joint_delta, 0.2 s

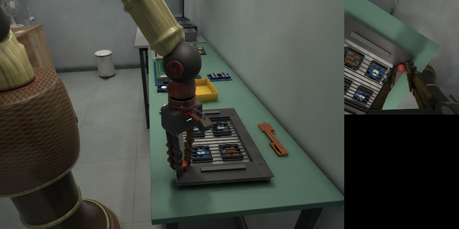R joints 52 32 30 83 0 35 -150, 406 -479 57, 0 0 -100, -99 -14 0, 27. Torso joints 311. Camera 164 -875 493, 41 75 -52, 87 -49 -3

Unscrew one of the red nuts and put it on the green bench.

R501500501499504498317515
